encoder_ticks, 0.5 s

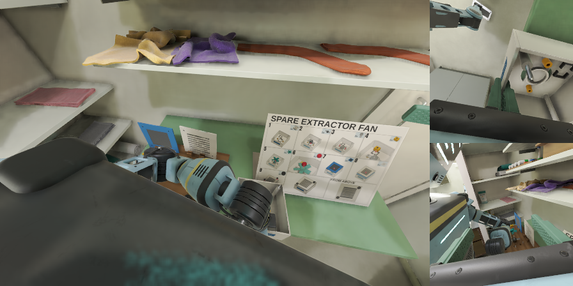R joints 49 44 2 136 -58 64 -18, 295 -142 1306, 3 100 -7, 100 -2 5, 110. L joints 63 14 -81 125 -132 93 25, 257 -55 920, 7 -30 -95, 97 24 0, 4. Torso joints 495. Base. Camera 115 32 1418, 61 27 -74, 41 -91 0
2605,2553,2066,3599,1387,2776,1843,110,2767,2202,1127,3474,549,3109,2333,4,495,0,0,2048

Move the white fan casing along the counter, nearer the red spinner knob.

2605,2553,2066,3599,1387,2776,1843,110,2766,2202,1124,3470,545,3106,2331,20,495,0,0,2048
